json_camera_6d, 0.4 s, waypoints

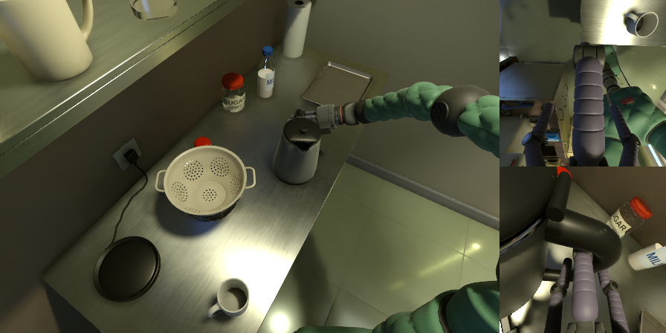R 156 -159 975, -90 7 43, -25 -90 -36, 43. L -100 333 287, -1 58 81, 4 -81 58, 102. Camera 822, 1 -58 -82
{"right": {"position": [0.156, -0.159, 0.975], "rotation": [-0.358, 0.434, -0.827, -0.248, -0.898, -0.364], "gripper": 0.043}, "left": {"position": [-0.100, 0.333, 0.287], "rotation": [-0.999, -0.035, 0.017, 0.038, -0.813, 0.581], "gripper": 0.102}}

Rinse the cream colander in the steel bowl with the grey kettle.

{"right": {"position": [0.157, -0.166, 0.966], "rotation": [-0.359, 0.426, -0.831, -0.243, -0.902, -0.357], "gripper": 0.000}, "left": {"position": [-0.100, 0.334, 0.287], "rotation": [-0.999, -0.035, 0.016, 0.038, -0.814, 0.580], "gripper": 0.102}}
